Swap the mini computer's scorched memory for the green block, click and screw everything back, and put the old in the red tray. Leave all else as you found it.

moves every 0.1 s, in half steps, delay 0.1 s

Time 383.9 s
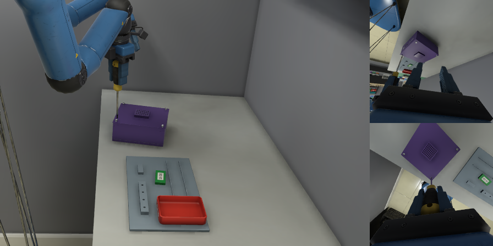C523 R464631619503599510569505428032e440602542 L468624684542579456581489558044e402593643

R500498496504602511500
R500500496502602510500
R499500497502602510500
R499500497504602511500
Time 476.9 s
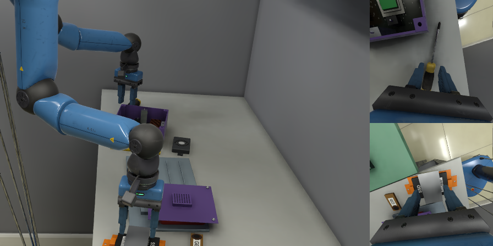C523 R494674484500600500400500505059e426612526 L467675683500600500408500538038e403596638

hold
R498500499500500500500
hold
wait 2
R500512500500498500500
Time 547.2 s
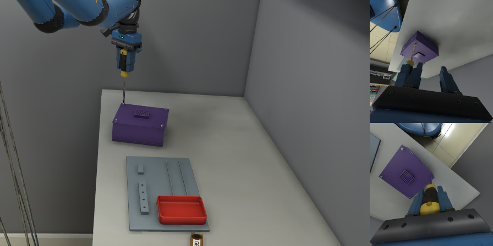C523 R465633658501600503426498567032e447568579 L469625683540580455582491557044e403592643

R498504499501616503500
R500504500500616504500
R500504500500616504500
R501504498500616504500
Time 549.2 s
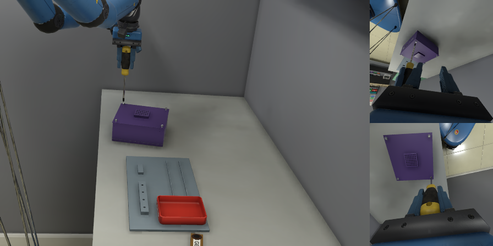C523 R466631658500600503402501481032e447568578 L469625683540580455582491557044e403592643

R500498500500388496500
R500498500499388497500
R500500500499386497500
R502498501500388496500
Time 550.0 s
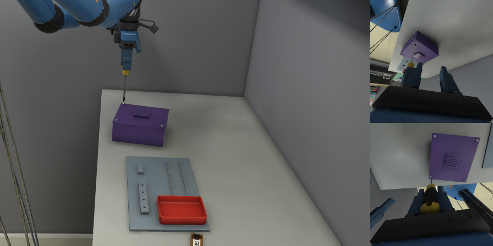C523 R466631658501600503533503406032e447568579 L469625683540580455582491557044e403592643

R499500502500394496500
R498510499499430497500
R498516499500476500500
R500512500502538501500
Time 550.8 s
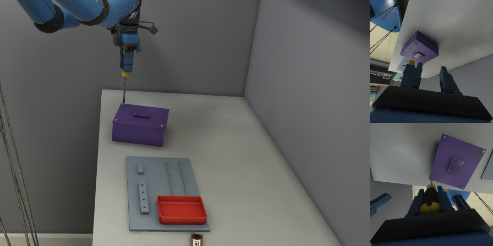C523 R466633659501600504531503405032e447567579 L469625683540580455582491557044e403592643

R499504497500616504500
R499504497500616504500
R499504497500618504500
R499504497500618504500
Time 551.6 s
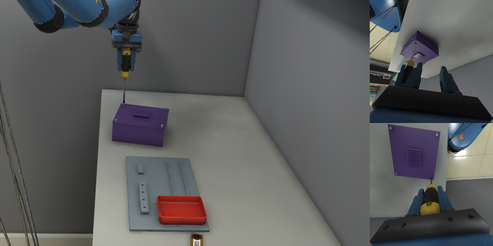C523 R466634658501600503401502486032e446568578 L469625683540580455582491557044e403592643

R498504499500616504500
R498504499500616504500
R498504499500618504500
R498504499500618504500
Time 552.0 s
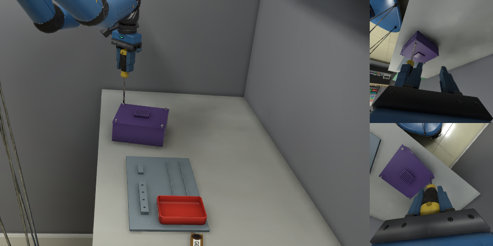C523 R465634658501600503426499567032e446568579 L469625683540580455582491557044e403592643

R498504499500616504500
R500504500500616504500
R500504500500618504500
R500504500501618503500
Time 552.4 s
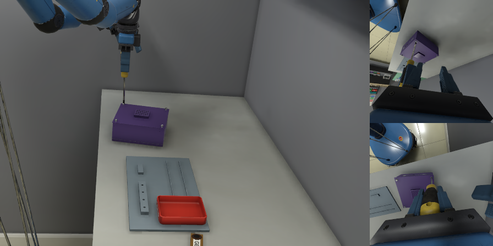C523 R465634659501600503504497600032e447567579 L469625683540580455582491557044e403592643

R501504498501608503500
R501504498501568503500
R501504498499526502500
hold
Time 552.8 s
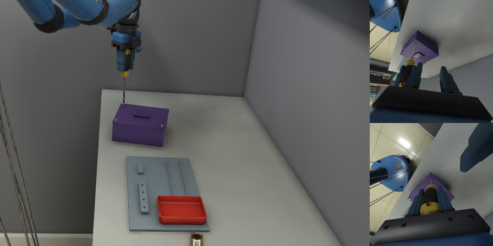C523 R465634659501600504562497579032e447567579 L469625683540580455582491557044e403592643

hold
R499494497498494499500
R499484497498482499500
R499484497499446497500
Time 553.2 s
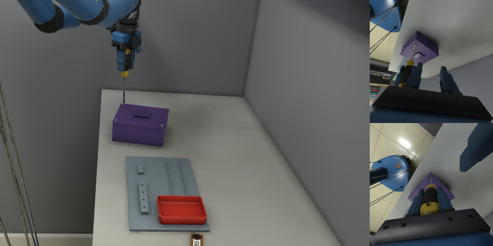C523 R465633659501600503559497581032e447567579 L469625683540580455582491557044e403592643

R499490497501408498500
R497498497499392497500
R499498497500388496500
R501498498500388496500
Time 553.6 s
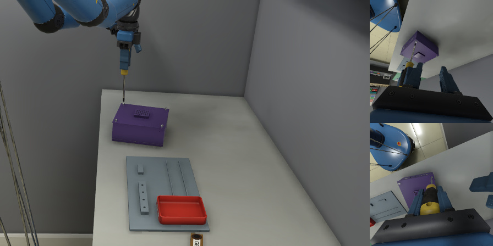C523 R465631658501600503495497600032e446568579 L469625683540580455582491557044e403592643

R501500498499388497500
R501500498497388497500
R501498498499386497500
R500498500499386497500
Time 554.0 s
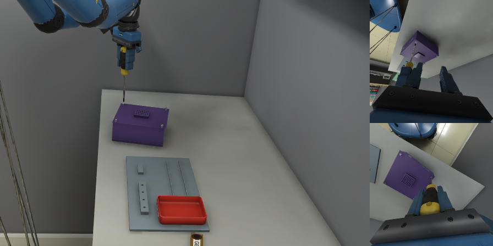C523 R465631658501600503421499562032e446568578 L469625683540580455582491557044e403592643

R501500498500388496500
R501500498500388496500
R501500498499388497500
R502498501499388497500
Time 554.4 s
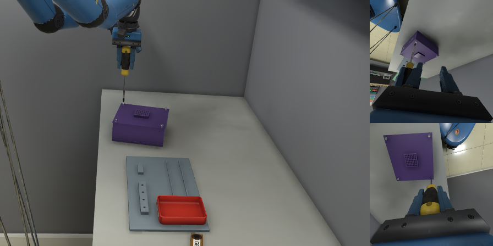C523 R466632658501600503402501481032e446569578 L469625683540580455582491557044e403592643

R502498501500388496500
R502498501500386496500
R500500500500386496500
R500498500499388497500
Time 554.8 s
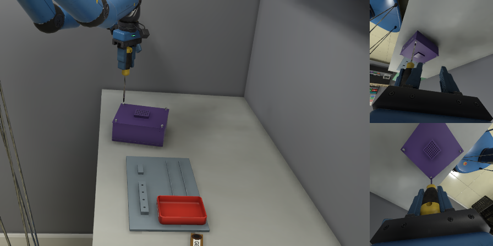C523 R466632658501600503450503413032e447568578 L469625683540580455582491557044e403592643

R500498500499388497500
R499498502500388496500
R499500502500388496500
R499498502499388497500
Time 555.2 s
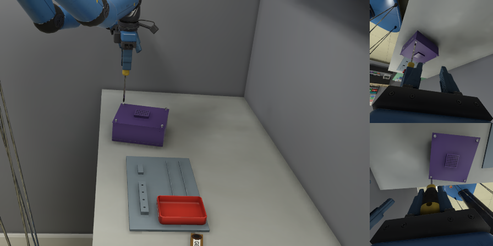C523 R466632658501600503533503406032e447568579 L469625683540580455582491557044e403592643

R500500500499394497500
R500510500499428497500
R498518499500474500500
R500510500502538501500
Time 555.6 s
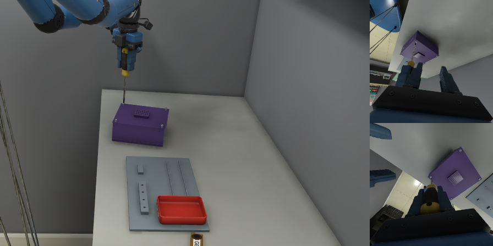C523 R466633659501600503582501443032e447567579 L469625683540580455582491557044e403592643

R499510497501590503500
R499510497502612505500
R499510497502618505500
R498510499500618504500
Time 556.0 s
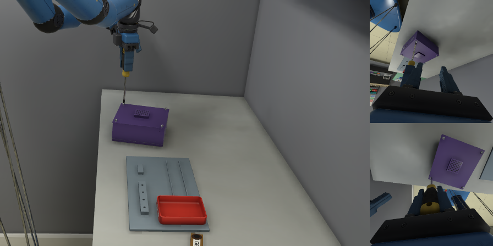C523 R466633658501600503532503405032e447567579 L469625683540580455582491557044e403592643

R498510499500616504500
R496510498502618505500
R496510498502618505500
R498510499502618505500
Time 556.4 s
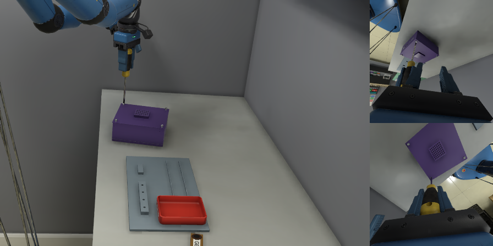C523 R466633658502600503448503415032e447567579 L469625683540580455582491557044e403592643

R498510499502618505500
R498510499503618503500
R498510499503618503500
R500510500503618503500
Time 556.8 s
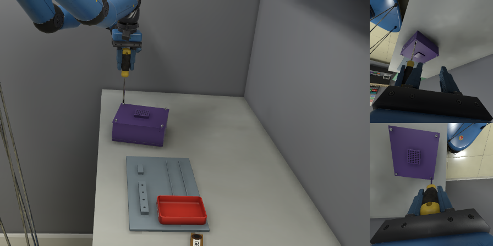C523 R465633658501600503401501486032e447567579 L469625683540580455582491557044e403592643

R500510500503618503500
R499510502501618503500
R499508502500616504500
R500506500500616504500
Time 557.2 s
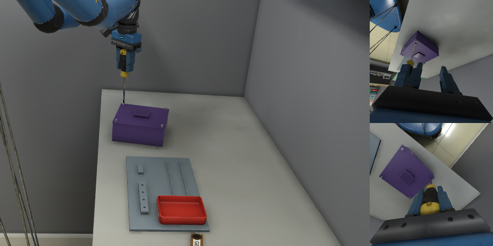C523 R465634658501600503426499567032e446568579 L469625683540580455582491557044e403592643

R500504500500616504500
R500504500501618503500
R500504500501618503500
R500504500501616503500
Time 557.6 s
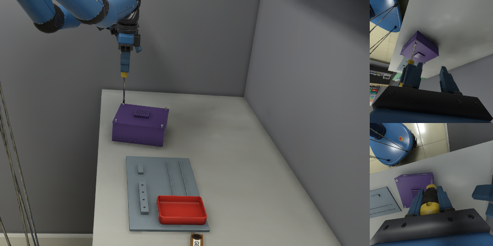C523 R465634659501600503504497600032e447567579 L469625683540580455582491557044e403592643

R501502498501608503500
R501494498501562503500
R501484498500506500500
R499484497499450497500
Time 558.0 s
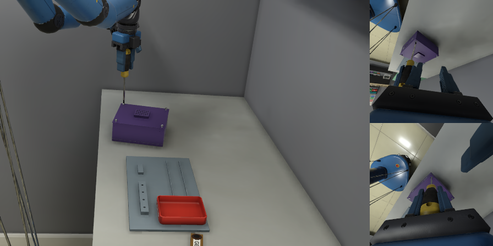C523 R465633659501600503559497581032e446568579 L469625684540580455582491557044e403592643

R497490497499408497500
R499496497499392497500
R501498498499388497500
R501500498499388497500
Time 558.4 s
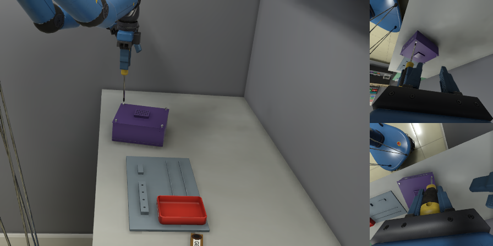C523 R465631658501600503495497600032e446568579 L469625683540580455582491557044e403592643

R501500498500388496500
R501500498500388496500
R499500497497388497500
R501498498497388497500
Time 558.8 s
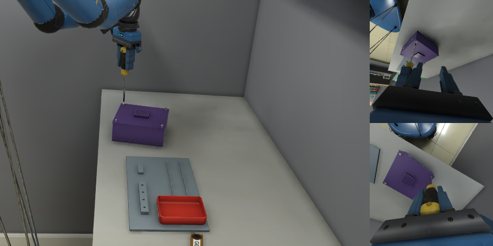C523 R465632658501600503421499562032e446569578 L469625683540580455582491557044e403592643

R500498500500386496500
R500498500500386496500
R501500498499388497500
R503500499499388497500
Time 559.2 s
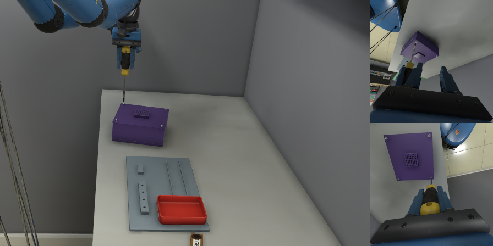C523 R465632658501600503402502481032e446568578 L469625683540580455582491557044e403592643

R502498501499388497500
R500498500500388496500
R500498500500388496500
R500500500499386497500
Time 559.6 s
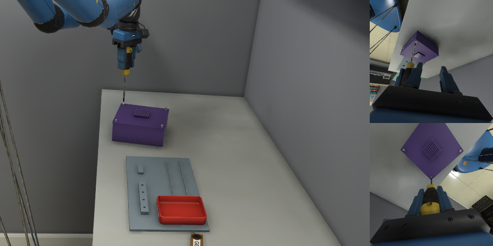C523 R466632658501600503450503414032e447568578 L469625683540580455582491557044e403592643

R499500502499386497500
R499498502500388496500
R499498502500388496500
R500500500499388497500
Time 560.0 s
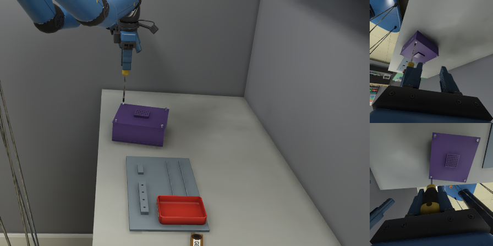C523 R466632658501600503533503406032e447568579 L469625683540580455582491557044e403592643

R500498500499394497500
R500498500501434498500
hold
hold
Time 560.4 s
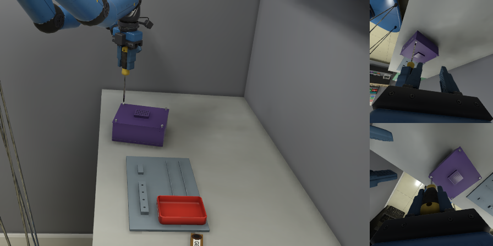C523 R466632659501600503581501442032e447567579 L469625683540580455582491557044e403592643

R500498500500500500500
hold
R500500500500498500500
R498510499500494500500
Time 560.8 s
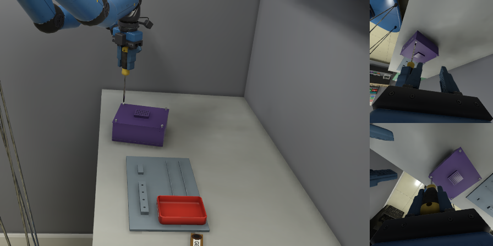C523 R466632659501600503581501442032e447567579 L469625683540580455582491557044e403592643

R498516499500498500500
R500512500500542500500
R499506497498590504500
R500504496500610504500
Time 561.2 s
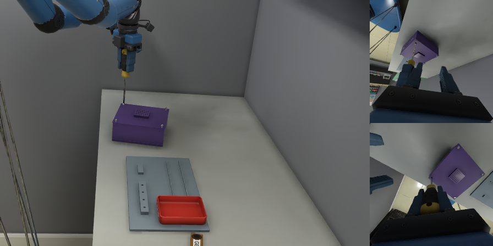C523 R466634659501600503568502427032e447567579 L469625683540580455582491557044e403592643

R500504496500614504500
R500504496500616504500
R500504496500616504500
R499504497500616504500
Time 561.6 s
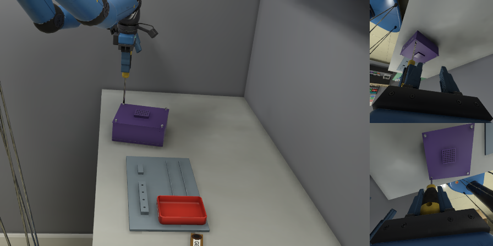C523 R466634658501600504488504401032e447567579 L469625683540580455582491557044e403592643

R499504497500616504500
R497504497500616504500
R497504497500616504500
R498504499500616504500
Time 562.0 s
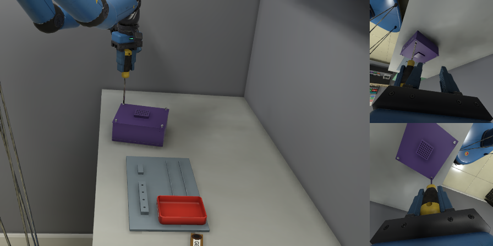C523 R466634658501600504416503446032e447568579 L469625683540580455582491557044e403592643

R498504499500616504500
R498504499500616504500
R498504499500616504500
R498504499500616504500
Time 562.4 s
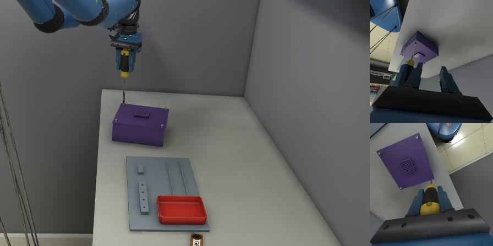C523 R465634658501600503404500530032e446568579 L469625683540580455582491557044e403592643

R498504499500616504500
R498504499500616504500
R498504499500616504500
R500504500501616503500
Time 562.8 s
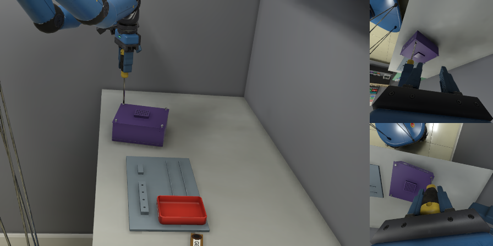C523 R465634658501600503462498592032e446567579 L469625683540580455582491557044e403592643

R500504500501616503500
R501504498500616504500
R501502498500606504500
R501494498499562502500
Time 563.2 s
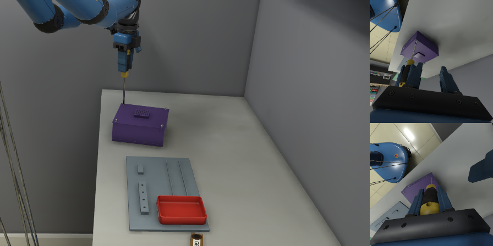C523 R465634659501600503545497589032e447567579 L469625683540580455582491557044e403592643

R499484497500506500500
R499484497499446497500
R499492497499404497500
R499496497499386497500
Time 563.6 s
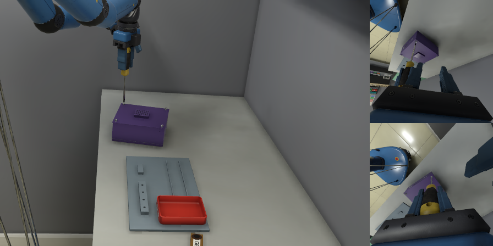C523 R465632658501600503535497594032e446568579 L469625683540580455582491557044e403592643

R499498497499382497500
R501498498500382496500
R500498500500382496500
R501500498499382497500
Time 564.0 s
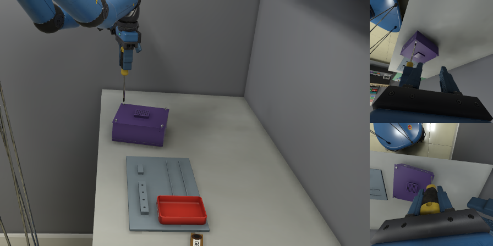C523 R465632658501600503449498586032e446568578 L469625683540580455582491557044e403592643

R501500498499384497500
R501500498500382496500
R501498498500382496500
R501498498498382495500
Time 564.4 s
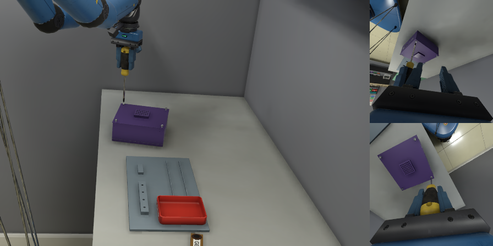C523 R466632658501600503401500514032e447569578 L469625683540580455582491557044e403592643

R501500498498382495500
R500500500499382497500
R502502501499388497500
R502508501499426497500
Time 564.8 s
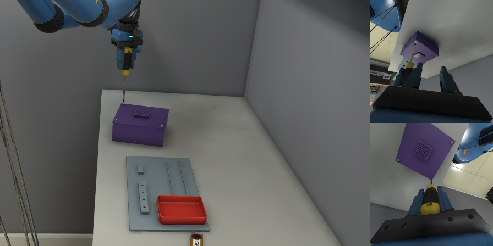C523 R466632658501600503427502432032e447568578 L469625683540580455582491557044e403592643

R500516500501474498500
R498512499502536501500
R498510499501586503500
R497510501501606503500
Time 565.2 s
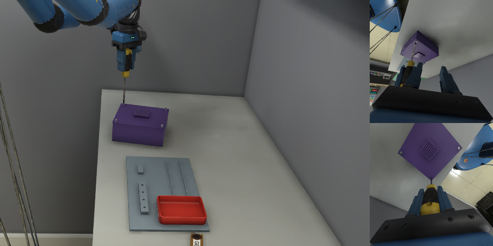C523 R466633658501600503428503431032e447567579 L469625683540580455582491557044e403592643

R497510501502612505500
R498510499502612505500
R497510501502612505500
R497510501503614503500
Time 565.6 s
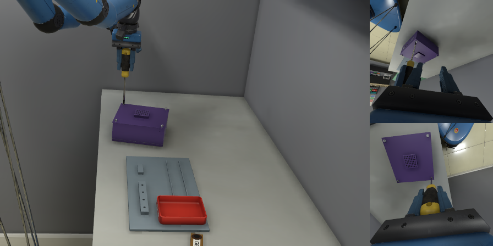C523 R466633658501600502400501506032e446567579 L469625683540580455582491557044e403592643

R497510501503606503500
R497510501503566503500
R499510502501524503500
hold
